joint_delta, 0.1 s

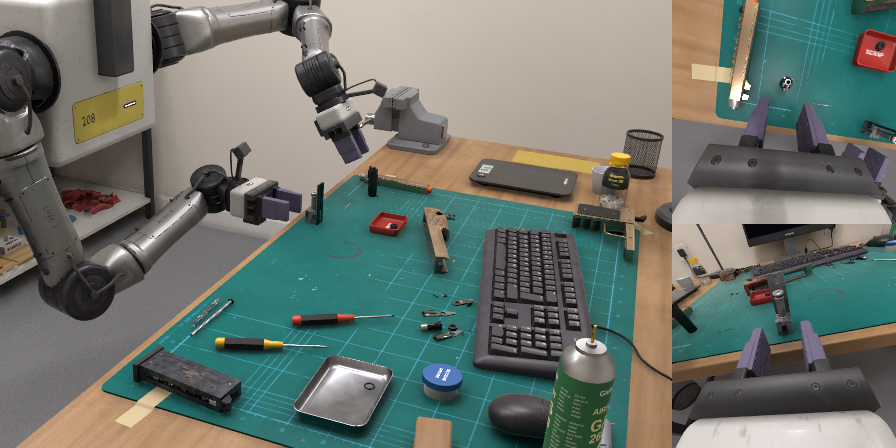R joints 10 -7 -68 104 -77 -77 65, 392 112 20, 100 -9 0, -9 -100 1, 40. L joints 108 67 -119 133 56 -66 76, 458 294 86, 51 0 -86, 1 -100 0, 36. Torso joints 332. Base. Camera 919 -1139 554, -30 87 -38, 94 34 5

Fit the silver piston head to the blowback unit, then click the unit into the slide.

R506498506496506504499500 L491495499491493507501500
